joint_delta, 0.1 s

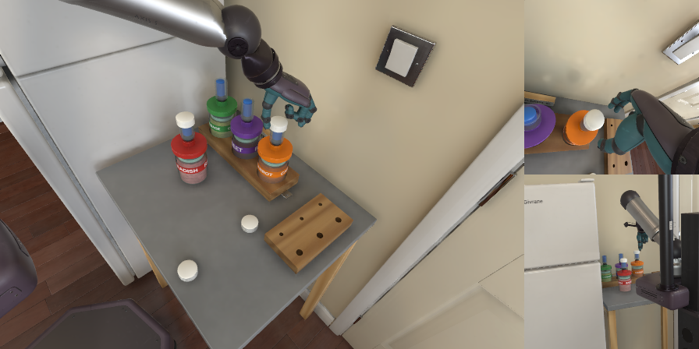R joints -13 47 -54 82 50 34 -14, 644 -235 231, 2 2 -100, 78 -62 0, 63, tips 15 8 125, 24 85 126, 6 85 125, -10 40 62, -21 39 56. Torso joints 703. Camera 171 -468 630, 58 34 -74, 57 -82 7

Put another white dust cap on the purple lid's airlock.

R598455600575566428309499t500500500i500501500m500501500r500500502l500500502 T499
